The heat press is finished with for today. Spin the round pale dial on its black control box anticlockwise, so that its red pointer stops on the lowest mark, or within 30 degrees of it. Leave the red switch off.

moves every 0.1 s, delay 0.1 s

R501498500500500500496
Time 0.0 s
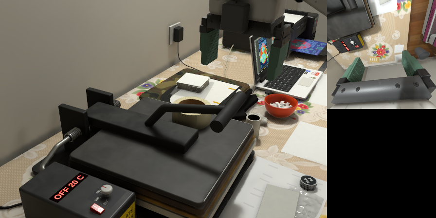C528 R527551381500600499583499444094e544512366

R495502503500502500500
R485508507500506501493
R473516512500510502500
R463524516501513502491
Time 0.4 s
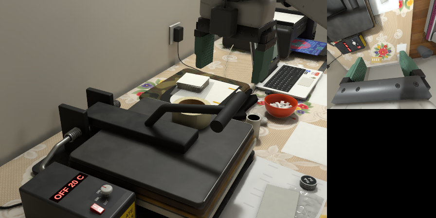C528 R522554384500600499579500439083e541514367

R457531519501516502500
R455537521501518502492
R455541521501518503500
R456544520501518503492
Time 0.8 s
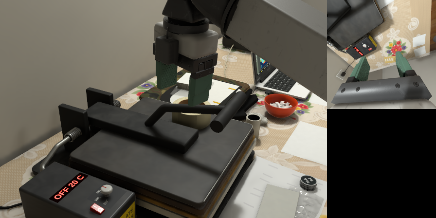C528 R503569392497600501562503422066e525526375

R459546519500519503500
R461547518501519503491
R463550517501518503500
R466552515501518502494
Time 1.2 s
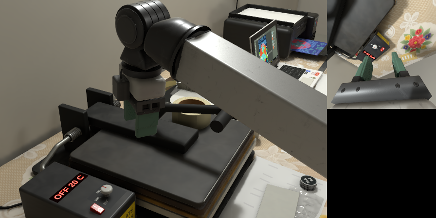C528 R485590401494600504538506408049e509545382

R471551514501517502500
R477546511501515502500
R484537508500511502500
R489529505500507502500
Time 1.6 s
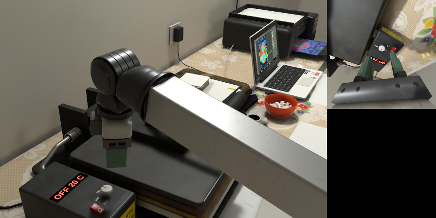C528 R473612406493600506514507401043e497565387

R494517503500504501500
R498509501500502500497
R500502500500500500497
R500499500500499500497
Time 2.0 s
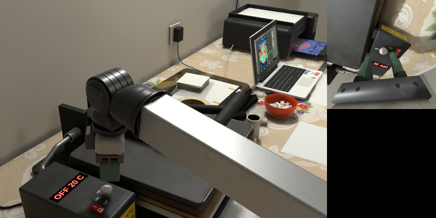C528 R470620408492600507509507401042e494574388

hold
hold
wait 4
R502496500
R503495500
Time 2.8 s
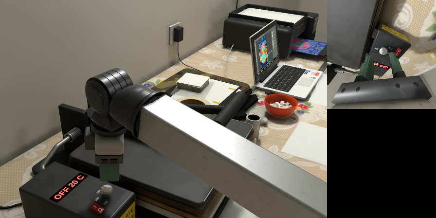C528 R470620408492600506509507401040e493575388

hold
hold
hold
R499506499
R497514498
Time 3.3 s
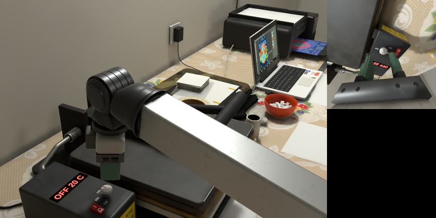C528 R470620408492600506509507401040e494574388

R496521497
R497522498
R498519499
R499514500
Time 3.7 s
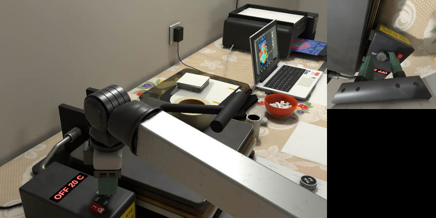C528 R468629407493600506509507401040e492582388

R500508500
R500503500
hold
R501498500500500501460
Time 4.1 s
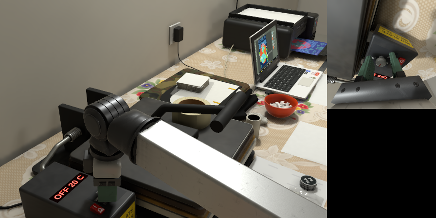C528 R468633407493600506509507401040e492587388

hold
hold
hold
hold
